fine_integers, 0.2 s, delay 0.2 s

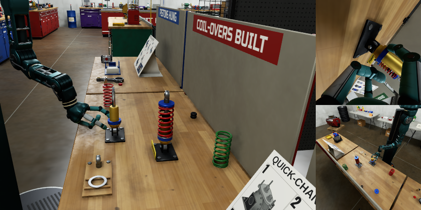R 259 -321 55, 64 -54 -55, 42 -36 83, 70, tips 0 30 107, 52 30 153, -35 20 151. Base. Camera -210 -1233 566, 60 71 -38, 77 -64 3
25925,-32074,5463,19955,9290,4956,7039,0,2984,10674,5239,3025,15346,-3477,2008,15116,0,0,0

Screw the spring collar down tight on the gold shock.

28909,-33004,5424,19980,9294,4914,6951,0,2960,10714,5170,2987,15332,-3458,1959,15109,-1,0,-4
